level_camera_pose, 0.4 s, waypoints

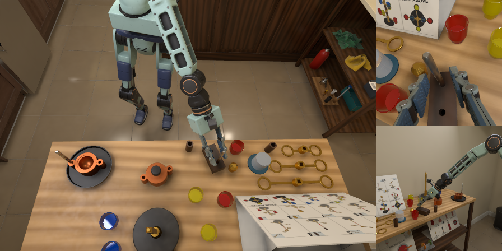R 151 691 256, 37 75 -55, -82 0 -57, 38. Camera 774, 6 88 48, 100 -7 0
R538673314537575445418500443038

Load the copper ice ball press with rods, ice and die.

R539675312538574445418500443038
